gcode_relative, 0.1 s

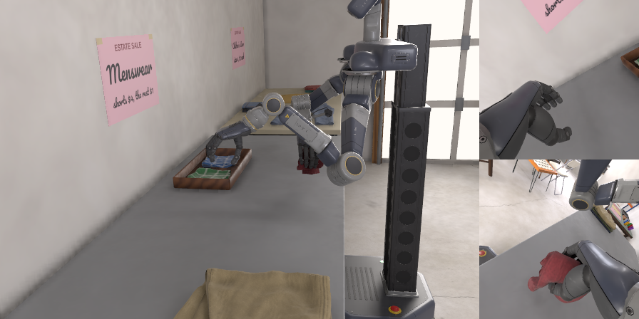R 248 145 849, 0 0 -100, -25 97 0, 32, tips 15 24 124, 20 70 125, 4 72 125, -12 67 122, -28 68 109. L 522 422 953, 26 4 -97, -95 -16 -26, 51, tips 15 -14 124, 21 -80 126, 4 -79 125, -13 -80 122, -27 -82 110. Base. Camera 228 1703 1357, 18 -94 -30, -98 -17 -5

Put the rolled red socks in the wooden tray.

T1 G91 G1 X0.8 Y-0.7 Z1.8 A0.0 B0.0 C0.0 S31.6
T2 G91 G1 X0.0 Y0.0 Z0.0 A0.0 B0.0 C0.0 S50.4
